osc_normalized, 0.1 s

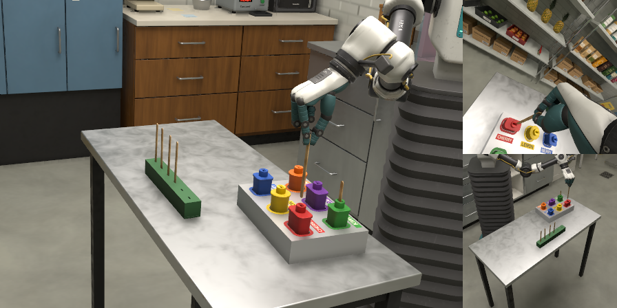R 628 -345 249, 2 -2 -100, 47 -88 3, 0, tips 15 38 124, 17 50 125, 6 45 63, -10 43 56, -22 42 50. Base. Camera 1759 -248 641, -91 -20 -36, -24 97 7

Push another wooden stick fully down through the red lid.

[0.002, 0.003, -0.030, -0.002, -0.008, 0.000, 1.00, 0.000, 0.000, 0.000, 0.000, 0.000, 0.000, 0.000, 0.000, 0.000, 0.000, 0.000, 0.000, 0.000, 0.000, 0.000, 0.000, 0.000, 0.000]
